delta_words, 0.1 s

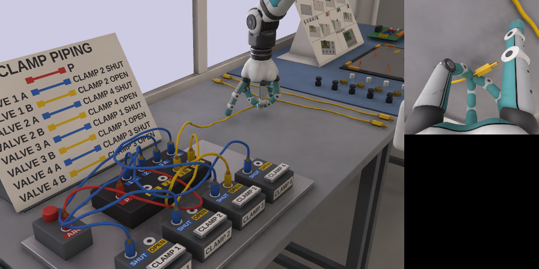R 158 531 1235, 0 100 0, 65 1 -76, 2, tips 0 -9 133, 97 -31 142, 6 8 133, -6 7 134, -91 -30 145. Base. Camera 558, 0 45 89, 100 1 0

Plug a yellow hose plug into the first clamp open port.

R right 0 close 2t500506495i503498497m497496497r503496495l501501500 B500500500
